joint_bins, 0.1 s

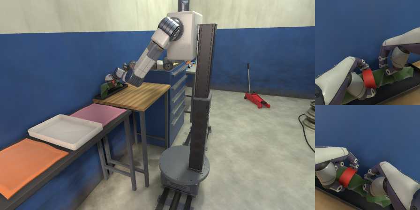R joints 31 13 -33 73 21 -39 33, 688 -68 923, 20 38 -90, 97 1 23, 0, tips 17 39 124, 24 53 125, 7 52 126, -10 43 56, -22 42 51. L joints 35 11 -50 70 0 -33 62, 687 -4 922, 32 -37 -87, -94 0 -34, 51, tips 14 -11 125, 23 -77 126, 5 -77 126, -10 -43 56, -22 -42 51. Torso joints 848. Base. Camera -248 1145 1343, 36 -84 -41, -92 -39 -3

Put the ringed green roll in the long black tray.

128 127 127 123 129 133 126 1 128 128 128 128 128 128 128 128 128 128 128 128 128 128 128 127 125 129 121 124 132 129 97 128 128 128 128 128 128 128 128 128 128 128 128 128 128 128 128 128 128 128
